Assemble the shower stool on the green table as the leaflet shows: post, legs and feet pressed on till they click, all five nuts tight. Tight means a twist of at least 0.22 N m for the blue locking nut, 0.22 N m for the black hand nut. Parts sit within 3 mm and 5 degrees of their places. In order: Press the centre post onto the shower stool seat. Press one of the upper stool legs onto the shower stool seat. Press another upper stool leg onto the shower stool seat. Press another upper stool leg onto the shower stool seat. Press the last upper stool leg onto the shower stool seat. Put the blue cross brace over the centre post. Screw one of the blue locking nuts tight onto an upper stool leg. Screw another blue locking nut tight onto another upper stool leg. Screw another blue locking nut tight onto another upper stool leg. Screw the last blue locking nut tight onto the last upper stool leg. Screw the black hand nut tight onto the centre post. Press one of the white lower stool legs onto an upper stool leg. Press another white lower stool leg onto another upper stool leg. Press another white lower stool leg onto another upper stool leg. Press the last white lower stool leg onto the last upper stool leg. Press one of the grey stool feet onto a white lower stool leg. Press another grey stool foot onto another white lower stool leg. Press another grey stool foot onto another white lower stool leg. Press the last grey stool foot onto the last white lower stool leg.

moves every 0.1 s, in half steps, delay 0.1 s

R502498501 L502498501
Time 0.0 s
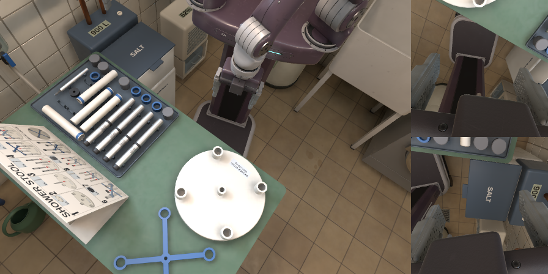C565 R425665441499600500405499533094e474558441 L535664357500600500406500533094e572555384

B504499495
B514496481
L501500498 B528492464
B539488449
B547485439
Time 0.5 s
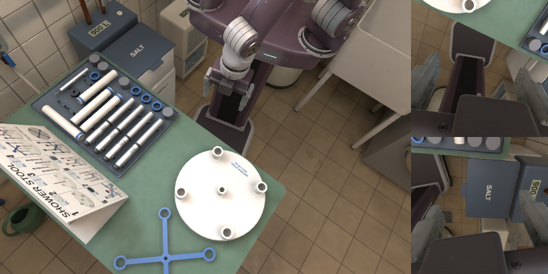C565 R422664446499600500408499539094e470558440 L525664354500600500408500540094e566555379

B550483435
B548484437
B541487446
B531490459
R513494506 B517494476
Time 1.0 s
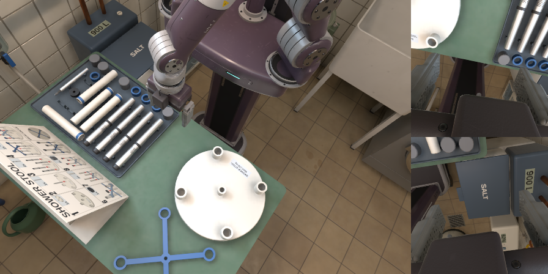C565 R408665456500600500419500558094e457558442 L489665344501600501419501559094e536555361

hold
hold
hold
hold
hold
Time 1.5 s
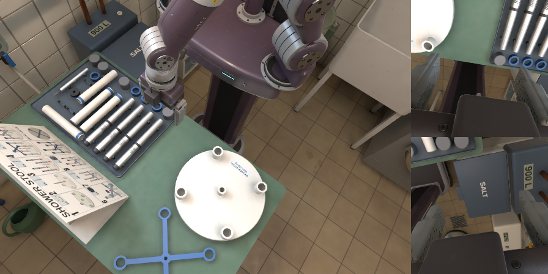C565 R409665459499600500420499560094e455557443 L487664345500600500421500561094e531555359

hold
hold
hold
hold
R504502500 L504502500
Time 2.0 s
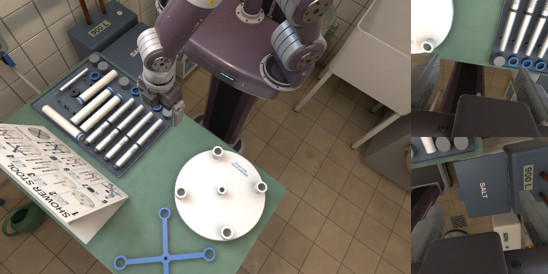C565 R408665458499600500420499560094e454558443 L486664344501600500421500561094e530555359

R502516501e497518501 L502516501e500518500
R500534500e499536502 L500534500e500536500
R501546498e500548500 L500546500e498546499
R503548499e497548501 L503550499e495548498
R503546499e495546502 L504550500e496546498
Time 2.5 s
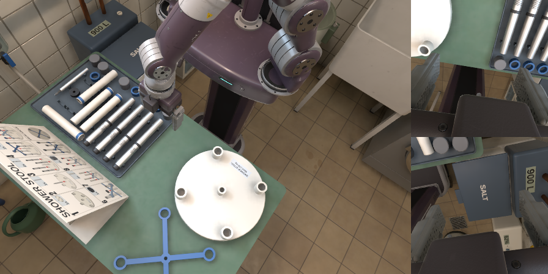C565 R408673458500600500420500560094e454564443 L486672344501600500421500561094e530562359

R502538501e500542500 L503538499e502542501
R502522501e507532499 L503522499e507532503
hold
R504498500
hold
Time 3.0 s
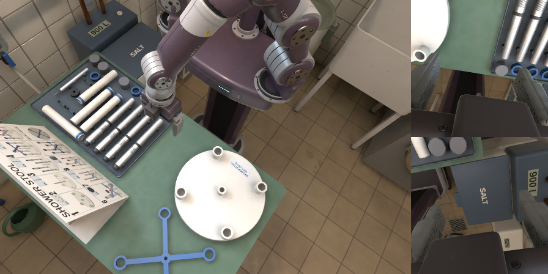C565 R408680458499600500420499560094e455573442 L486679344500600500421500561094e531571359

hold
L502500501
R499506493501500498460 L511500496
R491522476502500496460 L530500487501504503500
R481538459505500493460 L553498475504506506500
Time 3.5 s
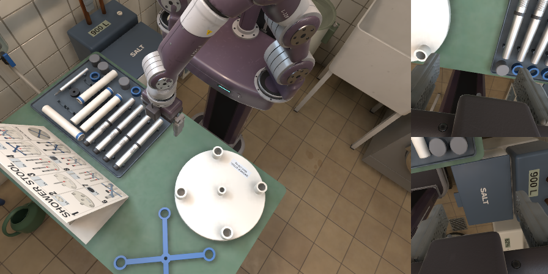C565 R408681457501600501420500560071e454573442 L487680343500600500421500561094e531570359

R472554444507500490470 L575498463506508507500
R468566433507500488500 L591498457506510507500
R467572426509498491500 L599498454503510508500
R469572427510498491500 L603500454501510507500
R471572428510500491500 L607500455499510506500
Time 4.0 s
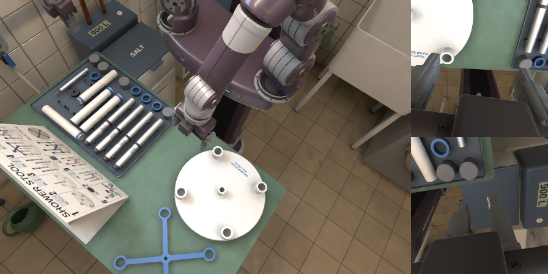C565 R400696443509599507420504560026e438585435 L506679334493600505426492567094e544566355

R471574428511500494500 L607500460498510505500
R472576429511500494500 L607500460498510505500
R475578432513500495500 L608502463495510507500
R481582439515500496500 L611504466495508507500
R486576452514500498500 L611504470493508506500
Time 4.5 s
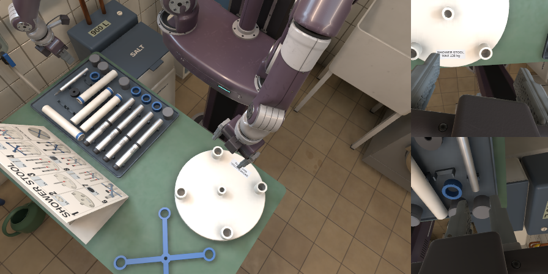C565 R392716424518597518421503561026e424606420 L533679323485599505434486574094e559564353

R492564473512500497500 L612506475490510507500
R498544490509502500500 L613508482490510507500
R501520498 L614510489488508508500
L611512501485508509500
R502498501 L607514521483508508500
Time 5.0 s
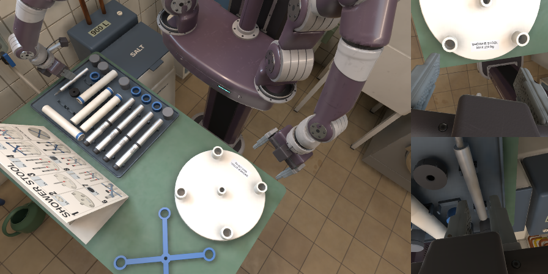C565 R390731417521594527421500562026e420622411 L564681316474597497442487580094e572565352

L595516542482508507500
L576518560478508506500e543512527
L554518565481508505500e540508524
L534514557486504502500e530506522
L518510539491502500500
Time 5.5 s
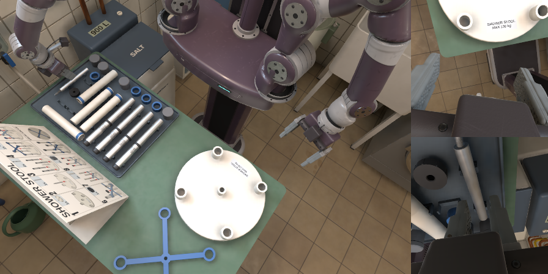C565 R390731417520594527421499562026e420622412 L584685329465592482449497586094e584568357

L507506518
hold
L502500501
L502498501500500500500
hold
